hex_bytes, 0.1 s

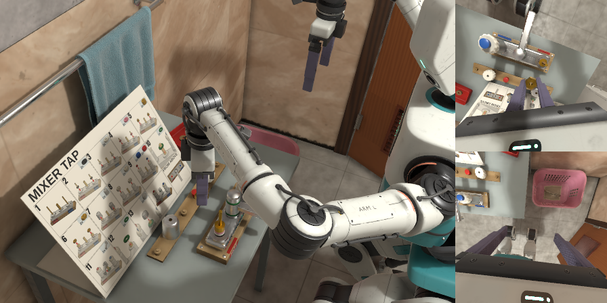R 267 672 1026, 0 100 0, 45 0 89, 128. L -24 800 700, 0 100 0, 5 0 -100, 28. Camera 942, 3 69 73, 100 -4 0

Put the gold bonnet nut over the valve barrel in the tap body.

8008008008008008000008388657C07F380258AFFF
